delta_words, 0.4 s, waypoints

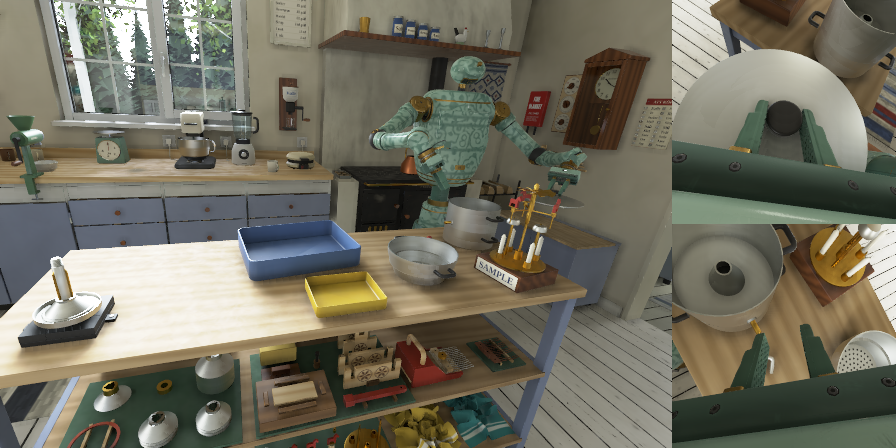R 436 283 1247, 53 80 -30, -1 -35 -94, 36. L 965 314 1387, -56 66 -50, -66 1 75, 35. Base. Camera 529, 2 35 94, 100 -5 0

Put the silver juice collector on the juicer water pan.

R left 1 L up 1 close 10 B490460536
